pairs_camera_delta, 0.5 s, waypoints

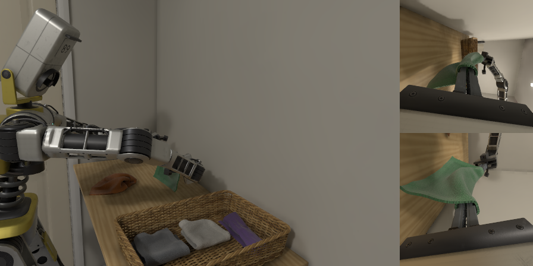R -72 144 1137, -26 4 97, -27 -96 -4, 4. L -177 98 1336, 60 41 -69, -6 -83 -55, 4. Base. Camera 532, 4 -98 -21

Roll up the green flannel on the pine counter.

R: position x=-7 y=+25 z=+7 rotation rx=-5.3 ry=+0.5 rz=-1.6 grip=-4 | L: position x=-7 y=+26 z=+8 rotation rx=+4.0 ry=-0.7 rz=+3.1 grip=-2 | base forward=+0 left=+0 turn_left=+0.0
